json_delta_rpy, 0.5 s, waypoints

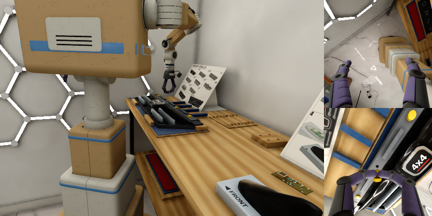R 457 -235 92, 0 0 -100, -85 53 0, 1, tips 0 -11 129, 0 7 130. L 255 257 171, 0 0 -100, 0 -100 0, 126, tips 0 75 146, 0 -74 147. Base. Camera -697 -392 328, 95 16 -27, 18 -98 3

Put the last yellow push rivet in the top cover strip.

{"right": {"position": {"x": 0.2, "y": 0.4, "z": -0.1}, "grip": 0.00, "thumb": {"thumb_x": 0.0, "thumb_y": 4.3, "thumb_z": -2.6}, "index": {"index_x": 0.0, "index_y": -6.6, "index_z": -3.7}}, "left": {"position": {"x": 0.2, "y": 0.5, "z": -0.2}, "rotation": {"roll": -0.1, "pitch": 0.0, "yaw": 0.0}}, "base": {"forward": -5.1, "left": -10.7, "turn_left": -4.3}}
